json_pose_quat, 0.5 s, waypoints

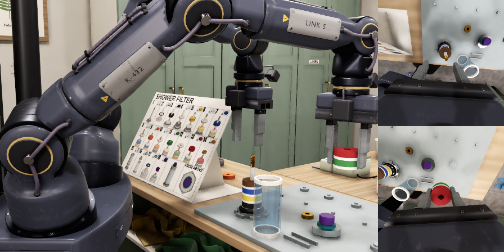R 608 -118 189, 0 1 -100, 77 -64 -1, 44. L 448 78 193, -1 0 -100, 58 -81 -1, 62. Base. Camera 324 -890 365, -1 99 -15, 100 1 0
{"right": {"position": [0.608, -0.118, 0.189], "rotation": [0.004, -0.907, -0.422, 0.001], "gripper": 0.044}, "left": {"position": [0.448, 0.078, 0.193], "rotation": [0.002, -0.952, -0.306, 0.002], "gripper": 0.062}, "base": [0.000, 0.000, 0.000]}

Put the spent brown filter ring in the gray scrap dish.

{"right": {"rotation": [0.003, -0.907, -0.422, 0.001], "gripper": 0.034}, "left": {"position": [0.458, 0.067, 0.106], "rotation": [-0.001, -0.952, -0.305, 0.000]}}
